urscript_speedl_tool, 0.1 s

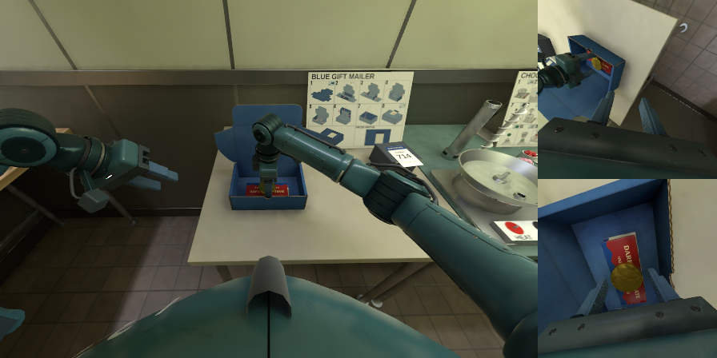R -1 457 424, 0 100 7, 1 7 -100, 69. L -238 314 300, 41 82 41, -88 47 -7, 44. Base. Head 0 46. Camera 514, 0 72 70, 100 0 0

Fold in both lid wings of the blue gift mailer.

speedl(in_tool([0.048, 0.079, -0.185, 0.19, -0.05, 0.36]), a=5) # right
rq_move(94) # right
speedl(in_tool([0.000, 0.000, 0.000, 0.00, 0.00, 0.00]), a=5) # left
rq_move(153) # left
set_base([0.000, 0.000, 0.00])
set_head([0.00, 0.00])
